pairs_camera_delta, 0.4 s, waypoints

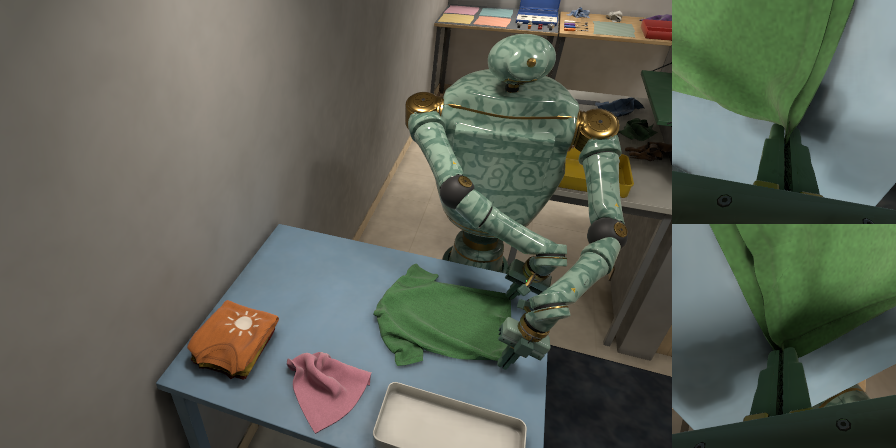R 515 204 1448, -21 58 78, -89 -44 9, 2. L 428 353 1258, -32 77 55, 90 43 -9, 3. Base. Camera 1072, -2 -80 -60

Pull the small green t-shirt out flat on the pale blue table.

R: position x=+2 y=+4 z=+4 rotation rx=+0.0 ry=+0.1 rz=+0.0 grip=+6 | L: position x=+1 y=+6 z=+2 grip=+5
